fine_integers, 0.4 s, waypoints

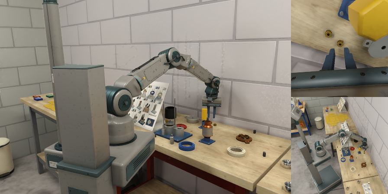R 690 -304 52, 16 1 -99, -8 100 0, 21. Base. Camera -725 -473 500, 89 39 -22, 39 -92 -3
69007,-30386,5216,-1132,29737,121,2089,0,0,0

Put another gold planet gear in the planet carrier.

68960,-30288,4690,-1130,29660,43,3289,-5,0,-3
